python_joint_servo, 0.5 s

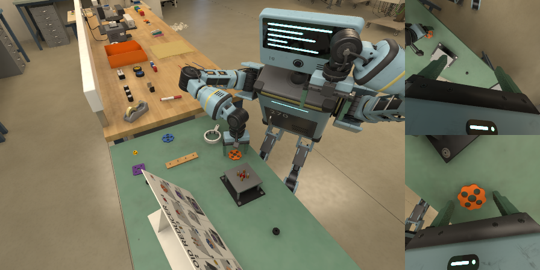R joints 141 39 -109 126 -82 76 44, 405 -147 24, 1 -1 -100, 64 -77 1, 90. L joints 165 31 -81 95 133 -114 77, 378 137 363, 0 1 -100, 0 100 1, 110. Torso joints 338. Base. Camera 1067 167 809, -59 -45 -68, -57 82 -5
right.servo_j([2.467, 0.678, -1.909, 2.198, -1.429, 1.329, 0.767])
right.gripper.move(0.090)
left.servo_j([2.873, 0.533, -1.416, 1.651, 2.317, -1.997, 1.337])
left.gripper.move(0.110)
torso.move(0.338)
base.move(0.000, 0.000, 0.000)

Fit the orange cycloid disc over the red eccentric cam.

right.servo_j([2.442, 0.675, -1.919, 2.194, -1.452, 1.314, 0.768])
right.gripper.move(0.053)
